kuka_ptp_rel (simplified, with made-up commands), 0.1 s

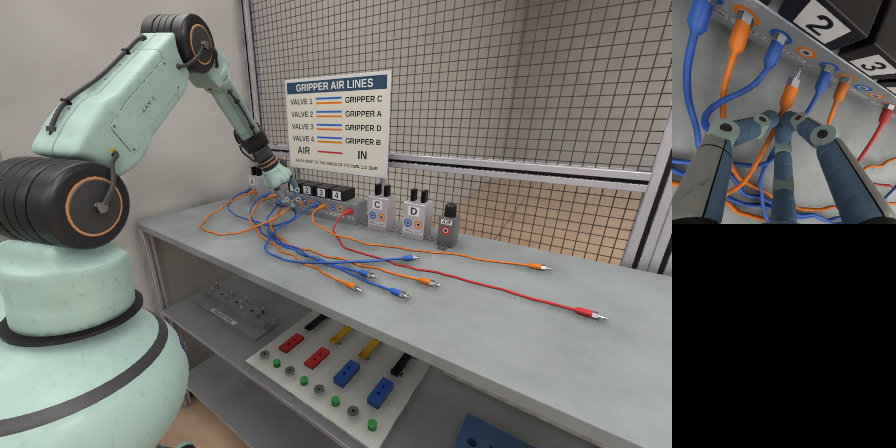R joints -25 39 86 139 -37 -30, 605 195 66, 42 -19 -89, -11 -98 16, 1, tips 0 -15 147, 6 1 149, -4 1 148. Torso joints 286. Base. Camera -121 -554 366, 74 58 -34, 61 -79 -2

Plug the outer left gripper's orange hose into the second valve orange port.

GRIP(9.9)
